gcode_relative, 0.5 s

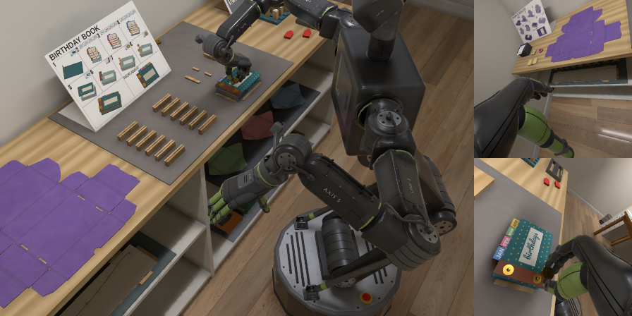R 391 -357 894, 0 0 -100, -75 -67 0, 15, tips 15 29 125, 24 61 126, 6 58 125, -10 42 56, -22 41 51. L 402 390 1098, 0 -1 -100, -100 0 0, 96, tips 15 12 123, 21 -106 124, 4 -106 125, -13 -107 122, -28 -104 102. Base. Camera 415 1070 1990, -1 -69 -73, -100 3 -2

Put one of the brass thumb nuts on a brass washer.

T1 G91 G1 X4.4 Y2.8 Z-18.8 A-0.4 B0.2 C14.7 S0.0
